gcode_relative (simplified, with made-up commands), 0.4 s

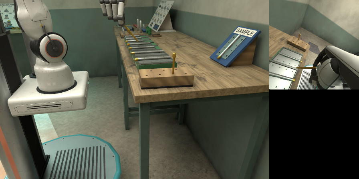R 369 75 1000, 7 3 -100, -21 -98 -4, 0, tips 24 51 153, 26 79 156, 9 64 89, -14 60 80, -31 60 72. Base. Camera 286 -826 1118, 13 89 -43, 99 -16 -2

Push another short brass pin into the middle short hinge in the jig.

G91 G1 X-14.8 Y92.7 Z-0.5 A-1.5 B-7.1 C1.0 S0.0
